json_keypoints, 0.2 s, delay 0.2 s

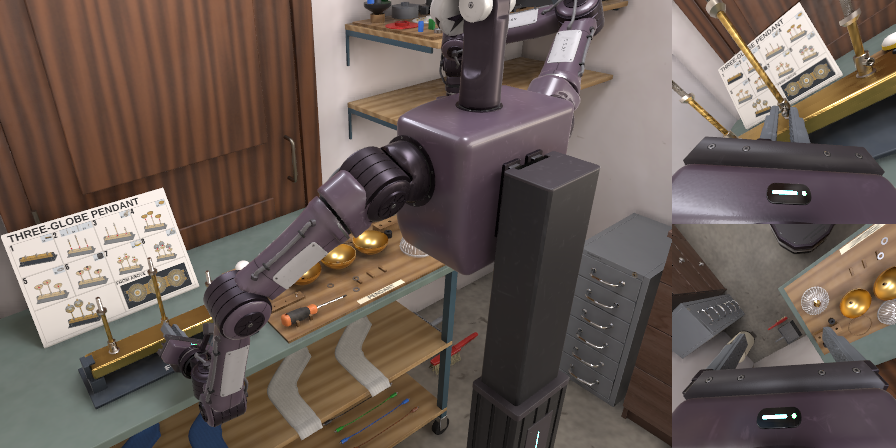R 424 -368 365, -7 -3 -100, 48 88 -6, 110. L 493 500 96, 100 1 0, 1 -79 -61, 15. Base. Camera -572 752 933, 72 -50 -49, -59 -81 -4
{"right": {"points": [431.7, -364.4, 484.9, 392.7, -425.3, 369.1, 454.7, -311.4, 361.3]}, "left": {"points": [373.1, 499.1, 95.7, 493.2, 486.4, 85.3, 492.9, 513.9, 106.5]}, "base": [0.0, 0.0, 0.000]}

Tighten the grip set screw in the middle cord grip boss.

{"right": {"points": [431.8, -364.6, 484.7, 392.8, -425.3, 368.9, 454.8, -311.3, 361.2]}, "left": {"points": [372.5, 499.3, 95.7, 492.6, 483.1, 99.3, 492.4, 516.7, 90.9]}}
